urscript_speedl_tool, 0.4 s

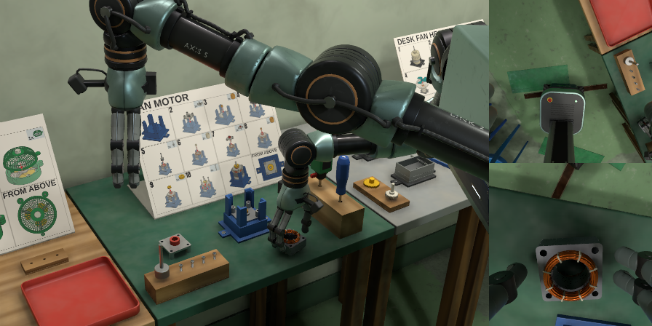R 124 922 1284, 1 100 0, -71 0 -70, 77, tips 0 -47 146, 12 46 146, -12 46 147. L -169 492 899, -3 100 2, -4 -2 100, 126, tips 0 75 145, 12 -74 147, -12 -74 147. Base. Camera 964, 1 49 87, 100 -1 0

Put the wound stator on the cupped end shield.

speedl(in_tool([0.001, 0.001, 0.020, 0.00, 0.00, 0.00]), a=5) # right
rq_move(100) # right
set_thumb([0.000, 0.000, 0.000]) # right
set_index([0.000, 0.000, 0.000]) # right
set_middle([0.000, 0.000, 0.000]) # right
speedl(in_tool([0.000, 0.000, 0.000, 0.00, 0.00, 0.00]), a=5) # left
rq_move(0) # left
set_thumb([0.000, 0.000, 0.000]) # left
set_index([0.000, 0.000, 0.000]) # left
set_middle([0.000, 0.000, 0.000]) # left
set_base([0.000, 0.000, 0.000])
